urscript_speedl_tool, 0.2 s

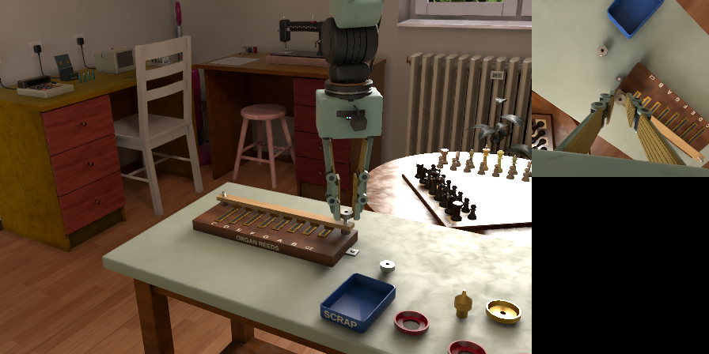R 147 481 1012, 0 100 0, -100 0 1, 26. Base. Camera 1326, -2 37 93, 100 4 0

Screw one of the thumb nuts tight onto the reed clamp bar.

speedl(in_tool([-0.001, 0.001, 0.020, 0.00, 0.00, 0.00]), a=5)
rq_move(230)
set_base([0.000, 0.000, 0.00])
